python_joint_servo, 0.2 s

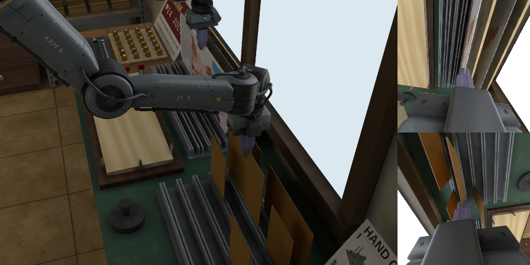R joints 27 6 -4 56 -46 -79 136, 552 -232 222, 0 0 -100, -100 1 0, 1. L joints 32 1 2 52 5 -84 82, 600 277 250, 0 0 -100, 100 1 0, 0. Torso joints 755. Base. Camera 160 -1052 1021, 24 73 -64, 95 -31 0
right.servo_j([0.476, 0.112, -0.073, 0.970, -0.794, -1.383, 2.378])
right.gripper.move(0.001)
left.servo_j([0.554, 0.018, 0.039, 0.916, 0.094, -1.468, 1.440])
left.gripper.move(0.000)
torso.move(0.755)
base.move(0.000, 0.000, 0.000)

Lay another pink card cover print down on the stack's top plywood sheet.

right.servo_j([0.469, 0.105, -0.054, 0.992, -0.810, -1.406, 2.382])
right.gripper.move(0.000)
left.servo_j([0.524, 0.018, 0.043, 0.963, 0.075, -1.478, 1.456])
